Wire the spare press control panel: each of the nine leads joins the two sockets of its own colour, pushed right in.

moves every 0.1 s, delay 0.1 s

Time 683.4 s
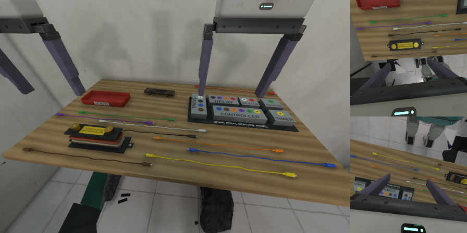C542 R533541315500600500400500505128e591487269 L423541317500600500600500495128e389485251 E503542

hold
B500500503
B500500510
B500500520
R499500500 B500500531
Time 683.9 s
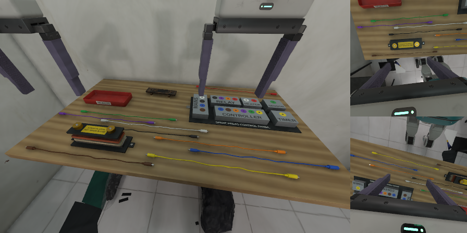C542 R533541315500600500400500505128e591487268 L423541317500600500600500495128e389485252 E503542

L499500499 B500500540
B500500548
R499500500 B500500556
L499500500 B500500563
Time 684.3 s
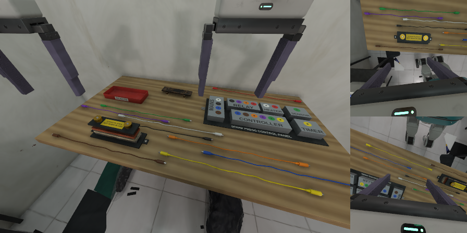C542 R533541315500600500400500505128e592487267 L423541317500600500600500495128e390485253 E503542

B500500569
B500500573
B500500576
B500500578
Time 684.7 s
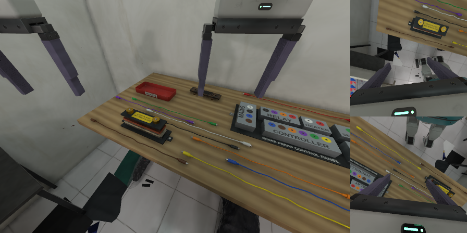C542 R533541315500600500400500505128e592487267 L423541317500600500600500495128e390485254 E503542

B500500578
B500500577
B500500575
B500500572
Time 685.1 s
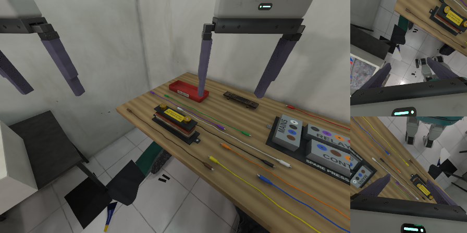C542 R533541315500600500400500505128e592487267 L423541317500600500600500495128e390485254 E503542

B500500567
B500500561
B500500554
B500500547
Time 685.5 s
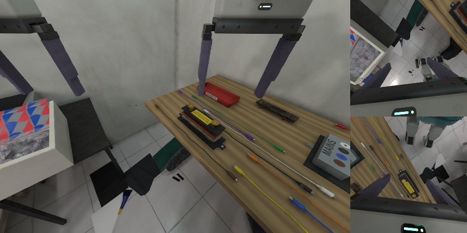C542 R533541315500600500400500505128e592487267 L423541317500600500600500495128e390485253 E503542

B500500538
L501500500 B500500528
R501500500 B500500518
R502500500 L502500501
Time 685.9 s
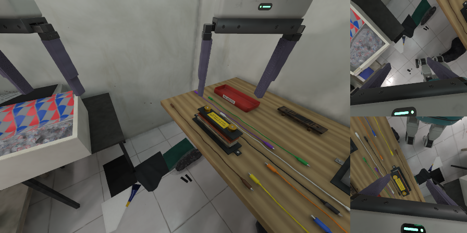C542 R533541315500600500400500505128e591487269 L423541317500600500600500495128e389485252 E503542

L501500501 B504500495
B513500481
B523499466
L501501503 B533499452
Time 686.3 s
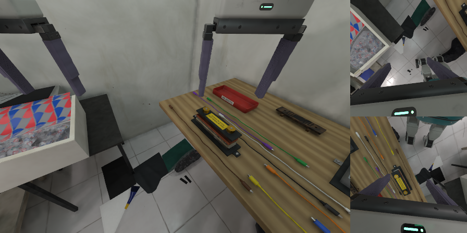C542 R533541315500600500400500505128e590487270 L424541317500600500600500495128e389485249 E503542

R502501501 B540498441
L502500501 B544497434
B546497431
B546497432
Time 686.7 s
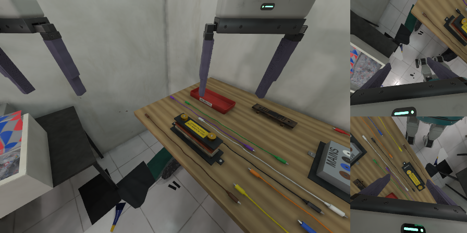C542 R533541315500600500400500506128e590487269 L424541317500600500600500495128e388485246 E503542

B542498437
B536498446
B529498457
B520499470
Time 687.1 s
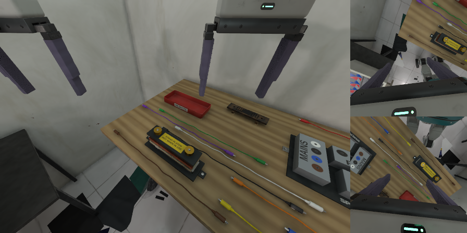C542 R533541315500600500400500505128e590487269 L424541317500600500600500495128e389484248 E503542

L499500499 B509500485
R498499499 L497500498
hold
hold
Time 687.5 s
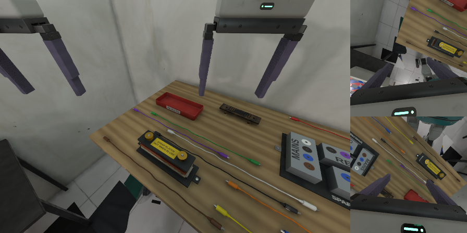C542 R533541315500600500400500505128e591487269 L423541317500600500600500495128e390485252 E503542

L501500501
hold
hold
hold
hold
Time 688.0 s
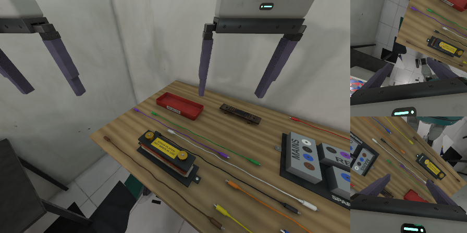C542 R533541315500600500400500505128e591487269 L423541317500600500600500495128e389485251 E503542

E496500
E476500
E445500
E415500
E399500
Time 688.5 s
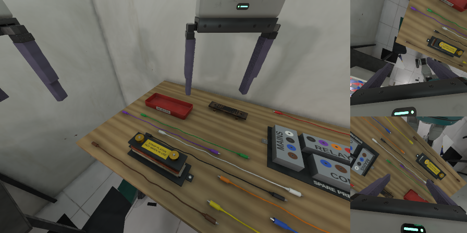C542 R521541319500600500400500492128e585487281 L412541306500600500600500508128e387485236 E496542

E403500
E428500
hold
hold
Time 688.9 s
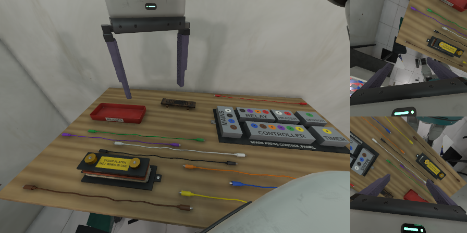C542 R485541320500600500411500455128e558487309 L389541267500600500589500545128e392485193 E473542

hold
hold
hold
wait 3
R500500501500501500500
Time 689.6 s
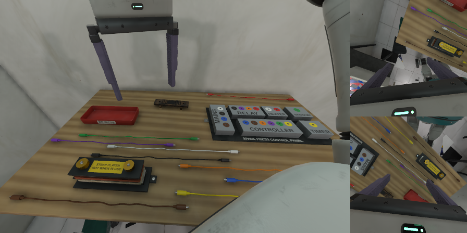C542 R482541319500600500412500452128e555487311 L388541263500600500588500548128e394485189 E471542

R500500502500504501500
R501500503499507502500
R501500504499509503500
R501501506499512503500e507506505
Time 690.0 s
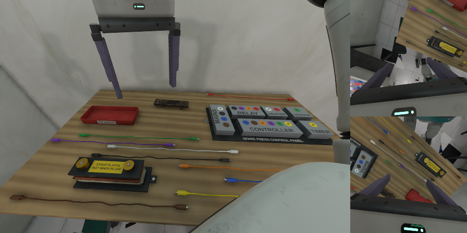C542 R482541320498600499409498459128e556487311 L388541263500600500588500548128e394485189 E471542

R502501507498515503500e508508506
R503501509497517504500e510508505
R503500510497520505500e512508505
R503501511497522505500e513509506
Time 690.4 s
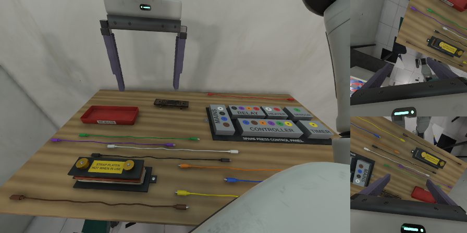C542 R483541324492600497402491482128e560490313 L388541263500600500588500548128e394485189 E471542

R504501512496524505500e515510506
R505502514495527505500e516511505
R506502515494529506500e518512505
R506502516493531507500e519513504
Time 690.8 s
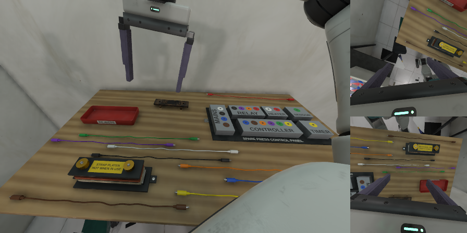C542 R485542330482598495404484522128e566494316 L388541263500600500588500548128e394485189 E471542

R508502517492533506500e520514504
R509502519491534506500e520515504
R510502520490536507500e521516503
R512503520488537507500e522517501
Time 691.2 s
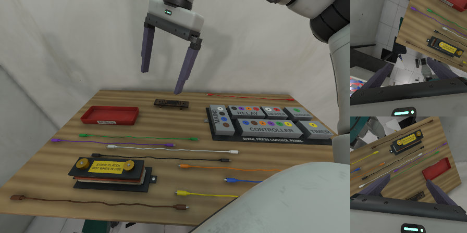C542 R489543338470595495429481568128e575501318 L388541263500600500588500548128e394485189 E471542

R514504520487538507500e523517499
R515504521486539507500e523517498
R516504522485539507500e523519498
R518504523484540507500e523518496
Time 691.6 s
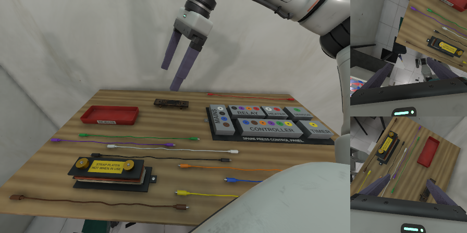C542 R495544347457590497482494598128e585508318 L388541263500600500588500548128e394485189 E471542

R520505522483540507500e523517494
R521506522482540508500e523518493
R523506522482540509500e524519491
R525506521481539508500e522518490
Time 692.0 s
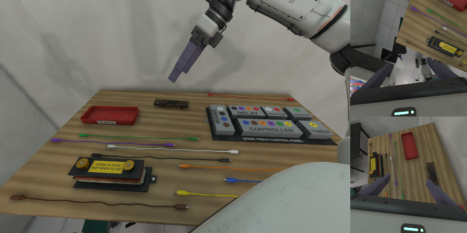C542 R504547357447585503541522589128e596516315 L388541263500600500588500548128e394485189 E471542

R525506520481538509500e521517489
R526507520481538509500e521516487
R528507519481537509500e519514487
R528507517481535510500e518516487
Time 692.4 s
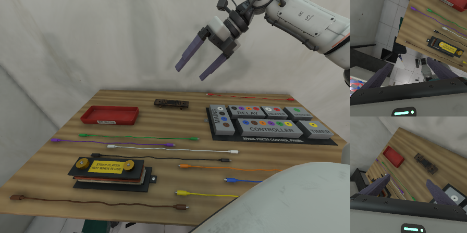C542 R515549366440579513576550542128e605524310 L388541263500600500588500548128e394485189 E471542

R528506516482534510500
R529507515482533510500
R528506513483531510500
R528507512484529510500
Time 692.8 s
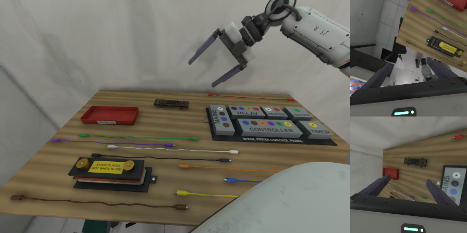C542 R528553373437574523573566485128e613530304 L388541263500600500588500548128e394485189 E471542

R527506511485527510500
R526506509486526510500
R525505507487524509500
R524504506488521508500
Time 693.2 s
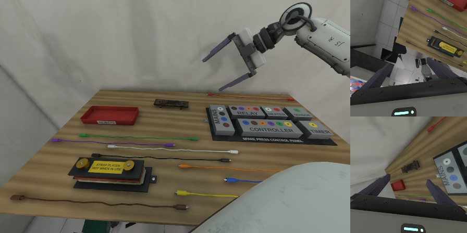C542 R540555377437571532548568444128e619535297 L388541263500600500588500548128e394485189 E471542

R521504506490519508500
R519504505491517507500
R517504504492514506500
R515503503493512505500
